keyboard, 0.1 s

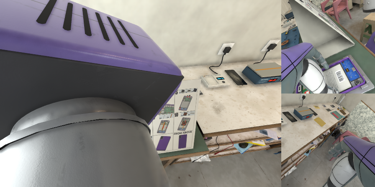R 291 131 16, 0 100 0, 94 0 34, 96, tips 15 -12 123, 21 106 124, 4 106 125, -13 107 122. L -292 494 182, 3 98 -21, -99 0 -14, 32, tips 15 -15 125, 15 -79 125, 6 -44 74, -10 -40 66. Base. Head 70 50. Camera 1385, 0 76 65, 100 0 0

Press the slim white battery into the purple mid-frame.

L> r1 z7 thumb 0 1 0 index -1 -1 1
